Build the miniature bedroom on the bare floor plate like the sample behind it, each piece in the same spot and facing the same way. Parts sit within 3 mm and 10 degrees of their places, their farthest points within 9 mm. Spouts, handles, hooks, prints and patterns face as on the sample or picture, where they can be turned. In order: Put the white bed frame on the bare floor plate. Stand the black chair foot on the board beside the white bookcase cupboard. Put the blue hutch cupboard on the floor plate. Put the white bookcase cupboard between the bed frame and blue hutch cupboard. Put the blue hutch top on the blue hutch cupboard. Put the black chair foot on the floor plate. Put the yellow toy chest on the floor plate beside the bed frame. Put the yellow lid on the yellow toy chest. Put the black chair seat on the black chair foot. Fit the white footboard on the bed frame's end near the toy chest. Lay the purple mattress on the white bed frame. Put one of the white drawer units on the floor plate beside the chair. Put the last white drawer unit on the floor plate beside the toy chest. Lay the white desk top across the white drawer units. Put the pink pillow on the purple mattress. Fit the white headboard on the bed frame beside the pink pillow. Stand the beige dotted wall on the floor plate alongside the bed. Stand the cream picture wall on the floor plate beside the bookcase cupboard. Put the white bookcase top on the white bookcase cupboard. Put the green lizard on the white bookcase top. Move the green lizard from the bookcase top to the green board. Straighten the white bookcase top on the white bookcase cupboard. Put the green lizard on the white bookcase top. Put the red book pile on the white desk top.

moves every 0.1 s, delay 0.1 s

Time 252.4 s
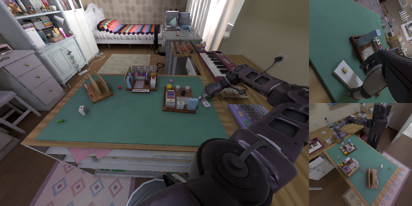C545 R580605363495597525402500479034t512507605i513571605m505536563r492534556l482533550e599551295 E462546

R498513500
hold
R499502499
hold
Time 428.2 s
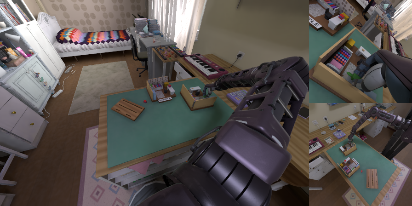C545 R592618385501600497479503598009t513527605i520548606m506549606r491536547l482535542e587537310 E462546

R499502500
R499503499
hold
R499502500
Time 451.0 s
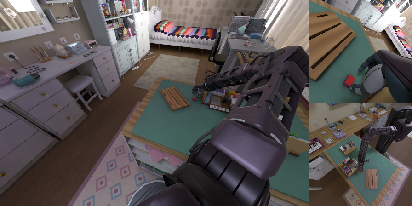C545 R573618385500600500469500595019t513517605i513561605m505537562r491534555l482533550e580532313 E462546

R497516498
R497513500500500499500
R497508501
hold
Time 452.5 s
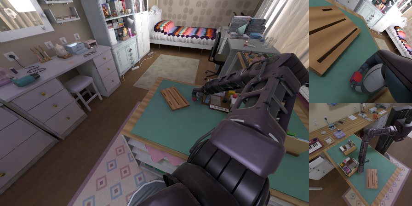C545 R572625383500600500467500595011t513522604i513555605m505537562r491534555l482533550e581536313 E462546

Rm500500497
R498494501m500500497r500500498l501500498
R498482501r500500498
R498468502m500500497r500500498l500500498
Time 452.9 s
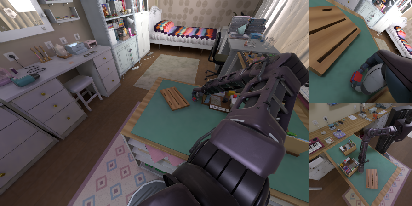C545 R572624383500600500467500595010t513523604i513554605m505537559r491534552l482533547e581535313 E462546

R498458501
R498453501m500500497r500500498l500500498
R498453501e502477485
R498457501e503481485
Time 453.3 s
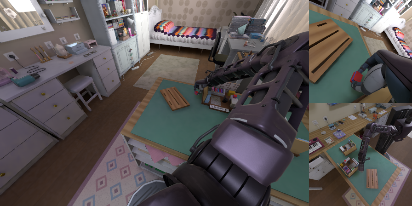C545 R572607383500600500467500595010t513523604i513554605m506537555r492534550l482533545e578522310 E462546

R499466500m500501498r500501498l500501499e502486488
R498478500
R498491501
hold
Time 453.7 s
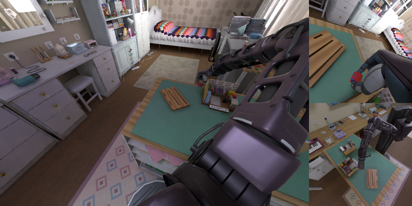C545 R572592383500600500468500595010t513523604i513554605m506538553r492535548l482534544e576513306 E462546

hold
Rr500501499l500501499
hold
hold
R498501500
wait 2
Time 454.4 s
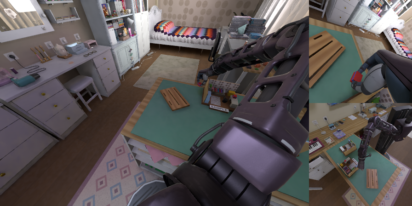C545 R572592383500600500468500595010t513523604i513554605m506538553r492536547l481535543e576513306 E462546

hold
B495497500
B487493500
B478487500
B469482499
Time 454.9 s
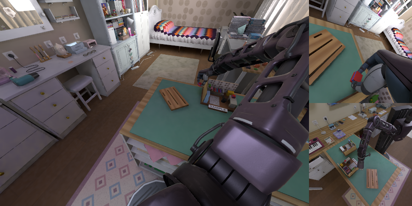C545 R573592383500600500468501595010t513523604i513554605m506538553r492536547l481535543e576513306 E462546

B461477499
R498501500 B454473500
B449471499
B445468499
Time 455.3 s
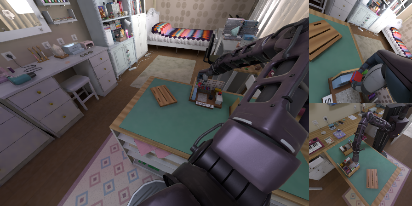C544 R573591386500600501468499595010t513523604i513554605m506538553r492536547l482535543e577515312 E462546

B443466500
B442466500
B442467500
B443468499
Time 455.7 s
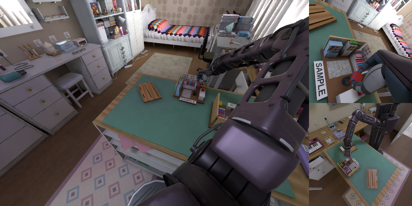C546 R572594383500600499468501595010t513523604i513554605m506538553r492536547l482535543e572514306 E462546

B447470499
R498502502500500500500 B452472499
B458476500
B465480500
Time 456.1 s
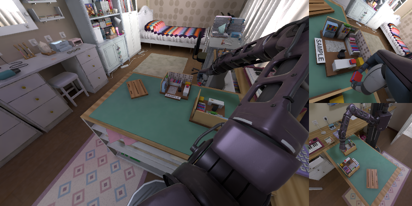C545 R574591383501600500467500595010t513523604i513554605m506538553r492535547l482535543e576512307 E462546

B474485500
B482489500
B491494500
hold
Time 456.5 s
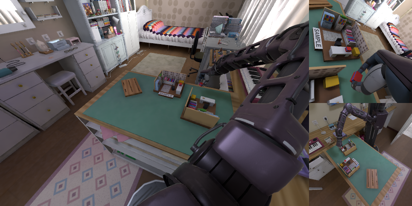C545 R575591383500600500467500595010t513523604i513554605m506538553r492535547l482535543e580514305 E462546

hold
hold
hold
R502503497500495500500
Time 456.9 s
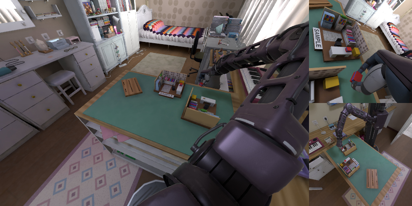C545 R576591383500600500468500595010t513523604i513554605m506538553r492535547l482535543e582514304 E462546

R503505495500490500500
R505507494500487500500
R506509493500485500500
R507511492500483500500
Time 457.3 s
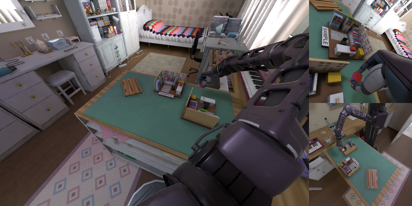C545 R578594381500600500454500589010t513523604i513554605m506538553r492535547l482535543e586518303 E462546

R507511492500482500500
R506511492500481500500
R506511492501481500500
R506511492501482500500
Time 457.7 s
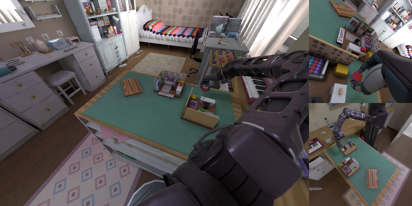C545 R581599378499600500431499573010t513523604i513554605m506538553r492536547l482535543e591527302 E462546

R505511492500482500500
R505511493500483500500
R504512494500484500500t502513497r500501500
R502514496500489499500
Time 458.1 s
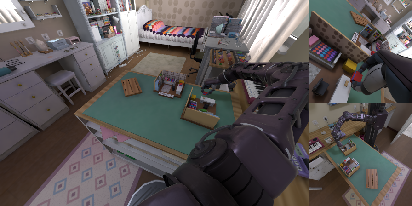C545 R584604375499600501415498553010t513523604i513554605m506538553r492536547l482535543e592536304 E462546

R501514498500494499500
R500509499
hold
R499499499500500500500
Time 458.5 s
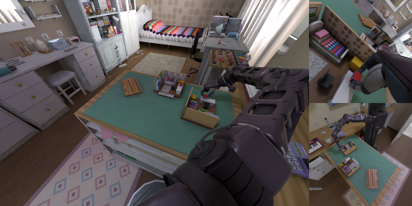C545 R584609374499600501411499545010t513523604i513554605m506538553r492536547l482535543e592541306 E462546

R499499499
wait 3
R499499499
R499498499
hold
hold
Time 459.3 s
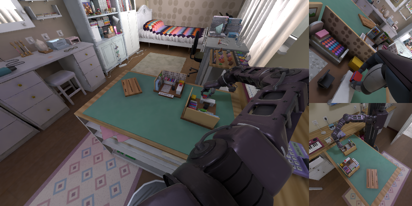C545 R584608374499600501411499545010t513523604i513554605m506538553r492536547l482535543e592541306 E462546

hold
R499502499499498499500
R498505499499496499500
R498505499
R499503499
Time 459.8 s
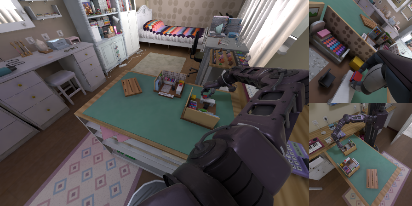C545 R584609374500600500409500542010t513523604i513554605m506538553r492536547l482535543e591542307 E462546

R499502499
R499502499
R499502500
R499502500
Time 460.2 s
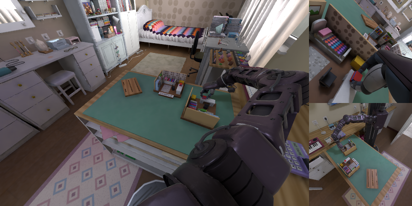C545 R584611374500600500409500542010t513523604i513554605m506538553r492536547l482535543e591543307 E462546

hold
hold
hold
Rt502523492i504478491m500500501r500500501l501500501
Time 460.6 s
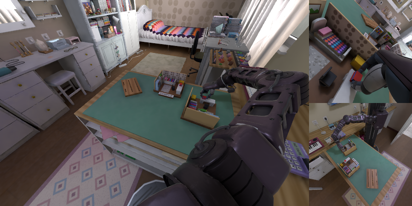C545 R584611374500600500409500542010t513523604i513554605m506538553r492536547l482535543e591544308 E462546

R499500499t504534483i507467482
Rt504537480i507465479
R499501499t504537480i508464478r500500499
R498503499l500500499
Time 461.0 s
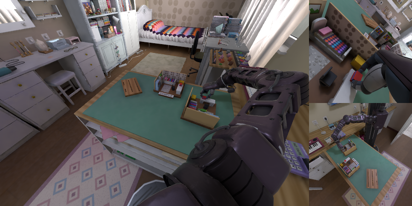C545 R584611374500600500409500542008t513525604i513554605m506538553r492536548l482535544e591544308 E462546

R498506498m500500499
R498508498500499500500
R498509499
R498509499
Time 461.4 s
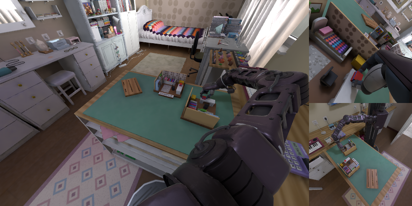C545 R585612375500600501409499542008t512525604i513554605m506538553r492536547l482535543e591544308 E462546

hold
hold
R498505499t502520493i503480492
R498502499t500499500i500499500
R498501499t500498500i500502500
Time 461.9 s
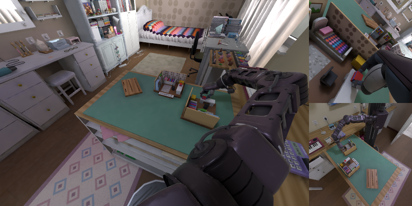C545 R584612374500600501409499541010t512524604i512554605m506538552r492536547l482535543e591544308 E462546

R498500499t500496500i500504500
R499499499t500494500i500506500m500499502r500500501l500500501
R499497499i500507500m500499506r500497503l500499504
R499492499i500503500m500498506r500498505
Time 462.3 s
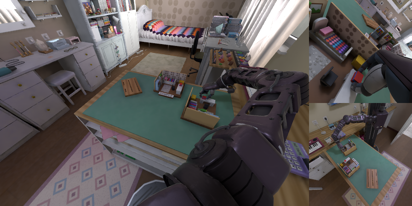C545 R584612374500600500409500541017t512519604i512559605m506537553r492536547l482535543e591544307 E462546

R499488499t500499500m500499506r500499503
R499488499m500500504r500500502l501498503
R499490499t501501500m500501503r500500502l501499503
R499494499
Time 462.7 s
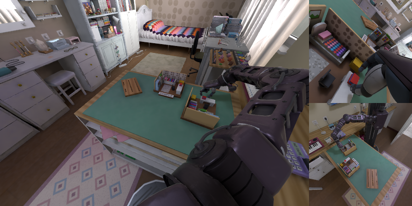C545 R584608374500600500409500541019t512517604i512561605m506536561r492534552l482533548e591541307 E462546

Rr500500502
Rm500500501r500500502l500500501
hold
R499498499t500493500i500507500r500500502
R500487498t500485500i500514500
R502475495
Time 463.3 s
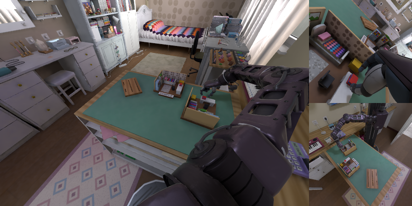C545 R584606374500600500409500541020t513517604i512563605m506536562r492534555l482532550e592540306 E462546

R508469484t500491500i500508500
R514468473
R519469464
R522471461e509475467
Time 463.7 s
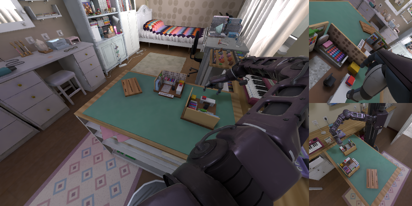C545 R588595368500600500409500541040t513503604i512575605m506536562r492534556l482532550e593530300 E462546

R522474462
R520477464
R515481470
R511486478
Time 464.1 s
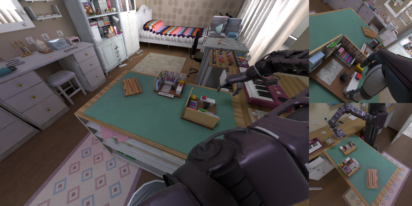C545 R597583352500600501409499541041t513503604i512576605m506536562r492534556l482532550e596520286 E462546

R506492489
hold
hold
R498500500
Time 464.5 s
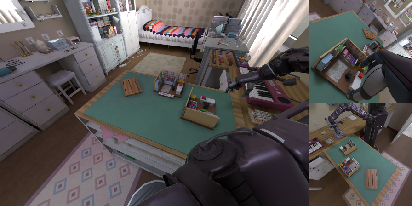C545 R601579346500600501409499541041t513503604i512576605m506536562r492534556l482532550e597517281 E462546

hold
hold
hold
hold
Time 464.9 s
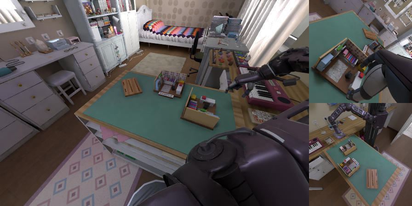C545 R601580346500600500409500541041t513503604i512576605m506536562r492534556l482532550e597517281 E462546

hold
hold
hold
hold
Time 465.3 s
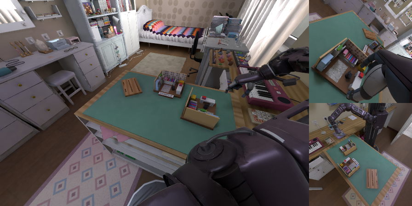C545 R601580346500600500409500541041t513503604i512576605m506536562r492534556l482532550e597517281 E462546

hold
hold
hold
hold
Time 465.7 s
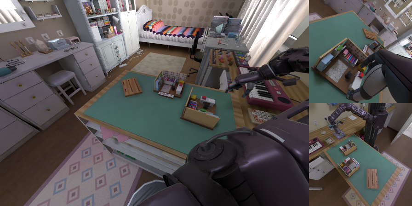C545 R601580346500600500409500541041t513503604i512576605m506536562r492534556l482532550e597517281 E462546

done
